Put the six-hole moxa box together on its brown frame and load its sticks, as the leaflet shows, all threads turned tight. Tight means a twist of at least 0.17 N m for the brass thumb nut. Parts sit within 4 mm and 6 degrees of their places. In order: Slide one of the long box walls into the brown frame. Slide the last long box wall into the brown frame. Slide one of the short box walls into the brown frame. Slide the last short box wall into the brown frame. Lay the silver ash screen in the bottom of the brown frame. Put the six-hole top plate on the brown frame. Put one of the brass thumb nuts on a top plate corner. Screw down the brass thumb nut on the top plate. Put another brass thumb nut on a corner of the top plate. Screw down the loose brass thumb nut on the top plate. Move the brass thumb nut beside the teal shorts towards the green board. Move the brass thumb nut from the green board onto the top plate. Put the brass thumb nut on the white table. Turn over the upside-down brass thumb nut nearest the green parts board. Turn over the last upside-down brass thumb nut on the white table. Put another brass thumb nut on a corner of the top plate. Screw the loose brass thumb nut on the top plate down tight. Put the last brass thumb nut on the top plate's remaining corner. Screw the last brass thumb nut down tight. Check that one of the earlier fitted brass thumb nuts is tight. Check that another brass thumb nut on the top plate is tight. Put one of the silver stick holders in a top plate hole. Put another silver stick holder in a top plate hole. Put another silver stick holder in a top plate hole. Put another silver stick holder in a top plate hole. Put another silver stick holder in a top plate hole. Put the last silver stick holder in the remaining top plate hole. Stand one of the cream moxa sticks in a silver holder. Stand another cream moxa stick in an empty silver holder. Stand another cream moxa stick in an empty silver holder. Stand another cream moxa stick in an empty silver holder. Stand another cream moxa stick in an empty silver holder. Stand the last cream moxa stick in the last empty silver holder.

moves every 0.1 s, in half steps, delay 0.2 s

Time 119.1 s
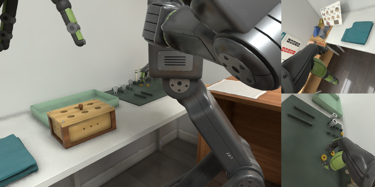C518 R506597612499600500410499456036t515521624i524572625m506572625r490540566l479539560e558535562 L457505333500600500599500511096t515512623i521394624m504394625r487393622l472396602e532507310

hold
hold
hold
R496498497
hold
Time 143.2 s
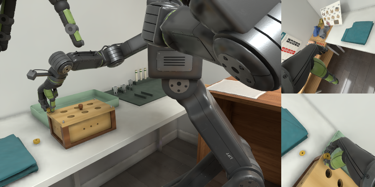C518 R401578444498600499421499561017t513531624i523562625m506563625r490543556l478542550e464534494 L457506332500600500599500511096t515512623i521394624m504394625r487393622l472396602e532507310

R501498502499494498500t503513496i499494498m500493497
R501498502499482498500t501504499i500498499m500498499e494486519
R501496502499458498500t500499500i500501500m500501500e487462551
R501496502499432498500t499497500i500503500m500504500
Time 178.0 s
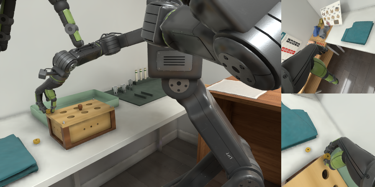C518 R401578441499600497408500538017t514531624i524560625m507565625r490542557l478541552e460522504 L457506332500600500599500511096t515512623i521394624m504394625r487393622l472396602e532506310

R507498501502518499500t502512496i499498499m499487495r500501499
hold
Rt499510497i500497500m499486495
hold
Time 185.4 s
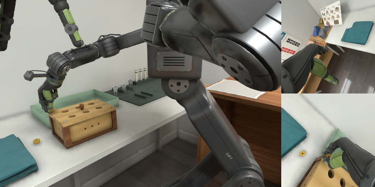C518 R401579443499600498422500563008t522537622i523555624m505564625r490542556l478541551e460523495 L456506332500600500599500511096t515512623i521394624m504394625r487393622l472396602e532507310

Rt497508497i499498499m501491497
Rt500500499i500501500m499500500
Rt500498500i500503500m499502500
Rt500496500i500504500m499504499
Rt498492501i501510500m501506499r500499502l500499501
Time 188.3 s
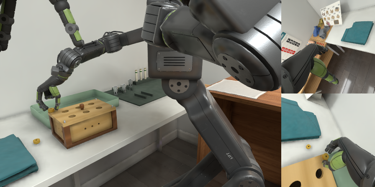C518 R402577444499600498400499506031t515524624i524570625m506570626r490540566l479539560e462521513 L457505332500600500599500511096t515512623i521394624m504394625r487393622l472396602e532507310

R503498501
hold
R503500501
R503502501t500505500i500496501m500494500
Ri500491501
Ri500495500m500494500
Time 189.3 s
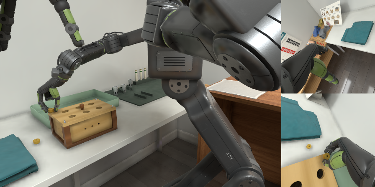C518 R402578444499600498400499506020t515528625i524563626m506563626r490540566l479539560e462521513 L457505332500600500599500511096t515512623i521394624m504394625r487393622l472396602e532507310

Rt502522492i498488496m499489495r500500497l501500497
R503498501500502500500t503529489i497486495m499486494
R501498502500510500500t503530488i497485494m499485493r500500497l501501497
R501498502500518500500t504530488i497484494r500500497l501500497
R501498502500526500500t505529488l500500498
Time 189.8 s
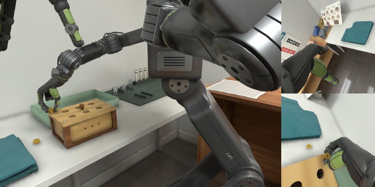C518 R402578444500600498400500506016t515531624i524561625m506562625r490540563l479539557e462521513 L457506332500600500599500511096t515512623i521394624m504394625r487393622l472396602e532507310

R502498504500534500500t506528489i498486495m500485494r500500497l500500498e494500470
R502498504500536500500t507526490i498488496m500486494l500500498
R502498504500536500500t508524491i498489496m499487494r500501497l500501498
R503498501500536500500t509522493i498491497m499488495l500501498
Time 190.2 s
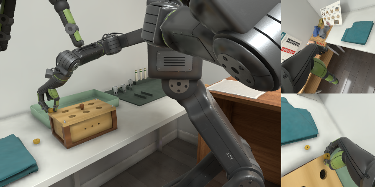C518 R402578444500600498403500525016t511531624i524560625m506563625r490540560l479540554e461522508 L457506332500600500599500511096t515512623i521394624m504394625r487393622l472396602e532507310

R503498501501536502500t509520493i498492497m499489495
R504498503500536500500t507518494m500488495r500501499l500501499
R504498503500534500500t506517495i498493498l500501499
R504498503500520500500t507519494i498492497m499486494r499501499
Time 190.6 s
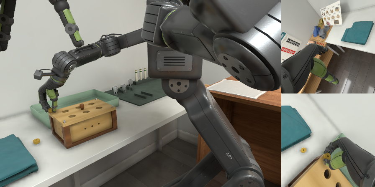C518 R402578444499600498415500552016t513531624i524560625m506564626r490541557l479541552e460524499 L457506332500600500599500511096t515512623i521394624m504394625r487393622l472396602e532506310

Rr499501499
hold
Rr500501499
Rt506515496i498494498m500490496
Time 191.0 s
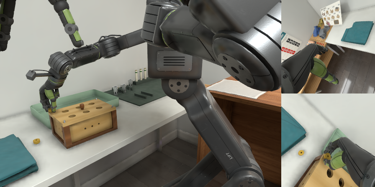C518 R402578444499600498422501562016t513531624i524560625m505564626r490542556l478542551e460524497 L456506332500600500599500511096t515512623i521394624m504394625r487393622l472396602e532506310

R503496501t502505499i499498499m500496499
R503494501t500499500i500501500m500501500r500499500
R503494501t500497500i500503500m500503500
Rt500495500i500505500m500505500
Rt502492500i500509500m500507499r500498503l500499504
Rt502495500i499508500m501504499r500499506l500499503
Ri499504500r500499505l501498506
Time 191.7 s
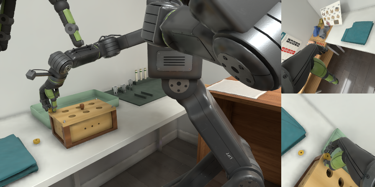C518 R402578444500600498422501563023t512528624i525564625m505567626r490542556l478542551e460524497 L457505332500600500599500511096t515512623i521394624m504394625r487393622l472396602e532506310

R502494504t501500500m501499500l500499503
R504478513500502500500r500501504l500500503e495484509
R510464529500504500500l500500502
R519468557500508500500r500500502
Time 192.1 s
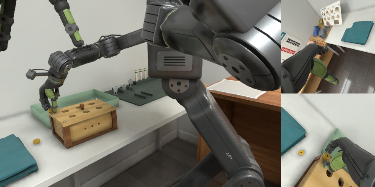C518 R402578444499600498422501562033t514523624i524571625m506571625r490540562l478539557e460524497 L457506332500600500599500511096t515512623i521394624m504394625r487393622l472396602e532506310

R529482586500512500500r500500502
R533492600500514500500l501500501e517498585
R531498600500514500500r500500501
R531500599500514500500
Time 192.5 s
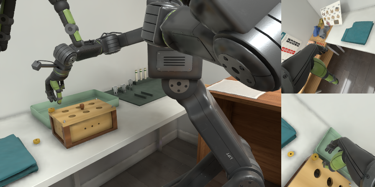C518 R405572456499600498426500567033t515523624i524571625m507570625r490540565l478540558e461522509 L457506332500600500599500511096t515512623i521394624m504394625r487393622l472396602e532506310

R532502598501514497500
R533504600501512497500e537496575
R533506600500514500500
R533506600500514500500
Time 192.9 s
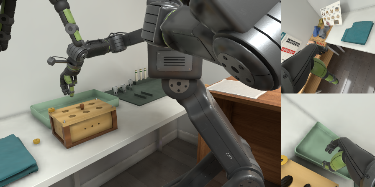C518 R412572478499600498433500575033t515523624i524571625m507570625r490541566l479540559e467522527 L457505332500600500599500511096t515512623i521394624m504394625r487393622l472396602e532507310

R532508598500514500500
R531508599500514500500
R531508599502512499500e556490559
R533510600502512499500e560486558
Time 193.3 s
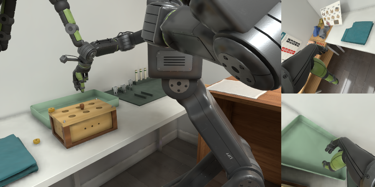C518 R419574500498600498442500581033t515523624i524571625m507570625r490541566l479540559e478522544 L457505332500600500599500511096t515512623i521394624m504394625r487393622l472396602e532507310

R532510598500514500500e561488552
R532512598499514498500
R531510599500514500500
R531512600500514500500
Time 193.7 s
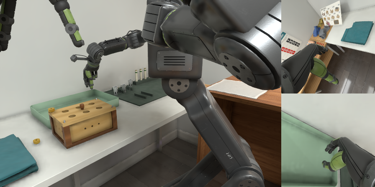C518 R425576521498600499450500587033t515523624i524571625m507570625r490541566l479540559e491520556 L457506332500600500599500511096t515512623i521394624m504394625r487393622l472396602e533507310

R533514600500514500500
R532514598500514500500e559484529
R532514598500512500500e554482525
R531514599500512500500
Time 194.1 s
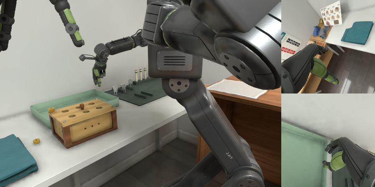C518 R432579543499600499459501591033t515523624i524571625m507570625r490541566l479540559e505518565 L457505332500600500599500511096t515512623i521394624m504394625r487393622l472396602e533507310

R530518597500514500500
R531518596503514501500
R532520598503514501500
R531522596500514500500
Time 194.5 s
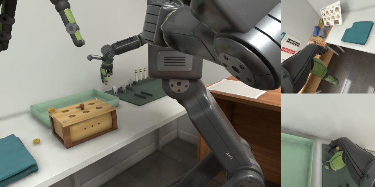C518 R438583565499600498468501595033t515523624i524571625m507570625r490541566l479540559e517516569 L457505332500600500599500511096t515512623i521394624m504394625r487393622l472396602e532507310

R528524593500512500500
R527528591500512500500e517496503
R528532589500512500500e507498501
R522536567501510502500
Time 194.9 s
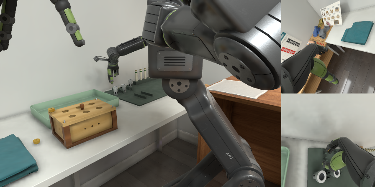C518 R445588586498600499478501598033t515523624i524571625m507570625r490541566l479540559e524515571 L457505333500600500599500511096t515512623i521394624m504394625r487393622l472396602e532507310

R516534541503506501500
R506520517
hold
R500498500
